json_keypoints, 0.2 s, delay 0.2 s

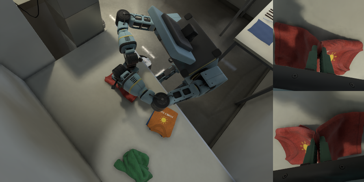R 446 -90 105, 1 -1 -100, -44 90 -1, 8. L 553 -36 103, 0 -1 -100, 44 -90 1, 8. Base. Camera 717 409 1117, -23 -32 -92, -90 42 8
{"right": {"points": [445.1, -88.9, 224.7, 452.1, -102.3, 104.9, 439.9, -77.4, 104.6]}, "left": {"points": [553.0, -34.7, 223.5, 559.5, -48.4, 103.6, 547.3, -23.5, 103.4]}, "base": [0.0, 0.0, 0.000]}

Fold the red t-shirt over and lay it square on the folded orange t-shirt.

{"right": {"points": [446.3, -86.4, 284.0, 453.6, -99.3, 164.2, 441.0, -75.5, 163.9]}, "left": {"points": [552.5, -28.9, 282.6, 559.4, -42.3, 162.8, 546.5, -18.0, 162.5]}, "base": [-0.1, 0.1, 0.000]}
